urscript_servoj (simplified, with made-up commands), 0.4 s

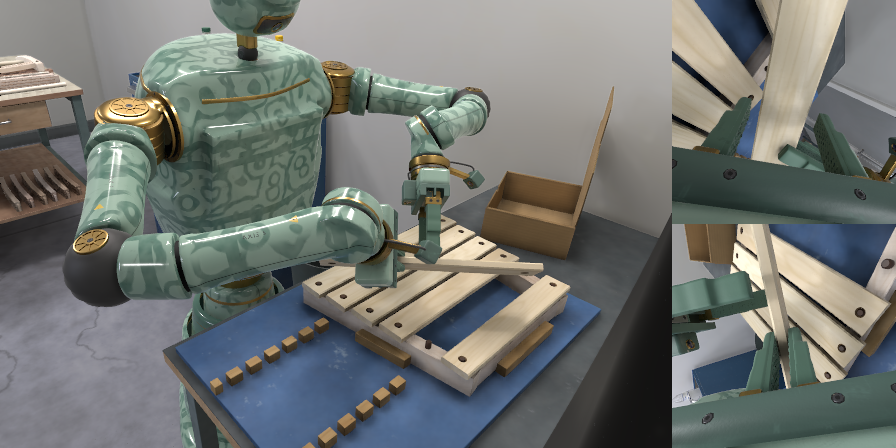R joints 87 37 -72 96 -87 78 -2, 505 -36 181, -14 74 -65, 46 -54 -71, 11. L joints 95 39 -82 119 -136 68 -71, 524 24 185, 46 -54 -71, 46 -53 71, 64. Torso joints 253. Base. Camera 867 -571 605, -59 64 -49, 72 69 2
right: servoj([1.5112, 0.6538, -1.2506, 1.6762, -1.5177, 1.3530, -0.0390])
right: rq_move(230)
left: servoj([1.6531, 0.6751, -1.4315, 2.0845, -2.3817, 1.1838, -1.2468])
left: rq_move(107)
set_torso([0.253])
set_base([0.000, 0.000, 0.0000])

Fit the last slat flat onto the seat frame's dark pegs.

right: servoj([1.5097, 0.6550, -1.2491, 1.6770, -1.5164, 1.3514, -0.0402])
right: rq_move(255)
left: servoj([1.6368, 0.6466, -1.4415, 2.0573, -2.4067, 1.1716, -1.2374])
set_base([0.000, 0.000, -0.0001])
